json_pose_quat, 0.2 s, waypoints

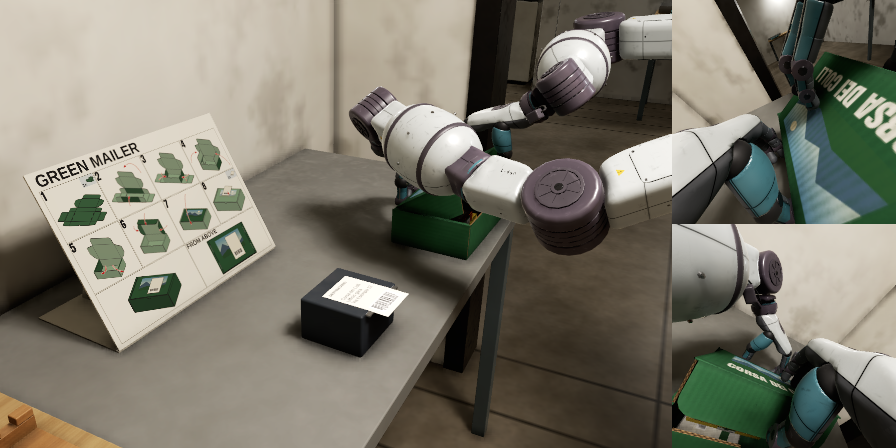R 690 -31 140, 20 -7 -98, 93 -31 21, 72, tips 20 11 153, 30 103 154, 6 104 154. L 825 -20 50, -12 1 -99, -1 100 1, 70, tips 20 -13 153, 30 -103 155, 6 -104 154. Base. Camera 477 1266 596, 34 -84 -42, -93 -38 0
{"right": {"position": [0.690, -0.031, 0.140], "rotation": [0.086, 0.807, 0.581, 0.062], "gripper": 0.072, "thumb": [0.020, 0.011, 0.153], "index": [0.030, 0.103, 0.154], "middle": [0.006, 0.104, 0.154]}, "left": {"position": [0.825, -0.020, 0.050], "rotation": [0.061, 0.007, -0.998, -0.006], "gripper": 0.070, "thumb": [0.020, -0.013, 0.153], "index": [0.030, -0.103, 0.155], "middle": [0.006, -0.104, 0.154]}, "base": [0.000, 0.000, 0.000]}

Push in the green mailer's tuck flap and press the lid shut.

{"right": {"position": [0.695, -0.031, 0.137], "rotation": [0.083, 0.807, 0.581, 0.060], "gripper": 0.057, "thumb": [0.023, 0.015, 0.153], "index": [0.030, 0.104, 0.155], "middle": [0.006, 0.103, 0.154]}, "left": {"position": [0.825, -0.020, 0.049], "rotation": [0.061, 0.013, -0.998, -0.005], "thumb": [0.021, -0.014, 0.153], "index": [0.029, -0.103, 0.155], "middle": [0.005, -0.104, 0.154]}}
